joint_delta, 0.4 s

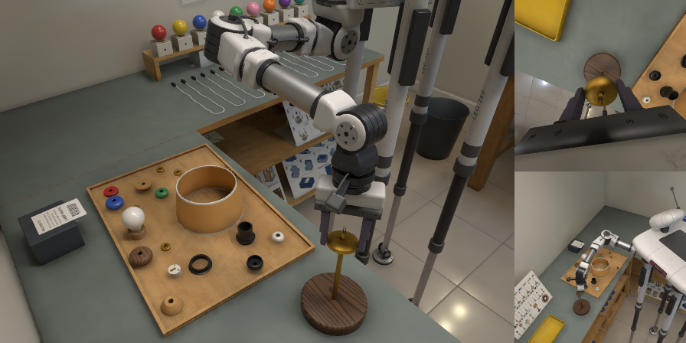R joints -28 103 -95 98 -84 79 59, 370 542 211, 5 13 -99, 92 -39 0, 57. Torso joints 669. Base. Camera 581 1016 762, -10 -78 -61, -99 14 -3

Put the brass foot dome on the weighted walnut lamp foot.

R552500458656267388669494 T502 B500500500
